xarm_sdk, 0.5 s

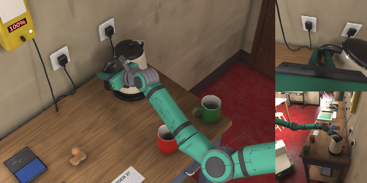R 582 777 157, 59 66 -46, 73 -68 -2, 24. Camera -554 564 1303, 67 5 -74, 2 -100 -4
arm.set_servo_cartesian([581.5, 777.1, 156.6, -177.4, -62.3, 44.9])
arm.set_gripper_position(160)

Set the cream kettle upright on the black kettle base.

arm.set_servo_cartesian([581.1, 776.0, 149.7, -182.3, -62.0, 49.2])
arm.set_gripper_position(6)
